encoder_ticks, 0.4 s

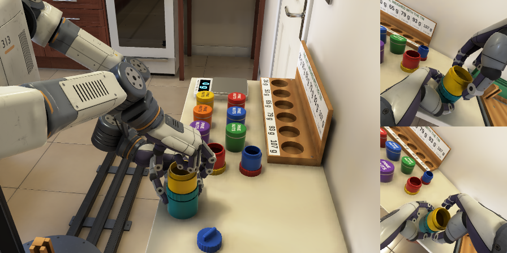R joints 118 57 -124 131 -124 62 -99, 485 -208 107, 0 -1 -100, 100 4 0, 72, tips 15 3 125, 24 90 125, 7 90 125, -10 40 66, -21 39 60. L joints 52 8 -90 105 -14 -70 150, 483 -198 36, 32 -83 -46, -93 -36 0, 58, tips 16 -11 125, 24 -84 126, 6 -84 125, -11 -43 56, -22 -42 51. Torso joints 632. Base. Camera 480 -784 582, 3 84 -54, 100 -4 0
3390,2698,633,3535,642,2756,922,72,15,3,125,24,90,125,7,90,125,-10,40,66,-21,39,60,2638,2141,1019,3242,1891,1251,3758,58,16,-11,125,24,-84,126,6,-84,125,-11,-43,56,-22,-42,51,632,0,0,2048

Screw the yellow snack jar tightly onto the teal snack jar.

3389,2724,633,3526,658,2704,833,72,15,4,125,24,90,125,7,90,125,-10,40,65,-21,39,59,2637,2140,1018,3240,1890,1252,3759,43,18,-43,118,23,-66,124,6,-69,122,-10,-43,56,-22,-42,51,632,0,0,2048
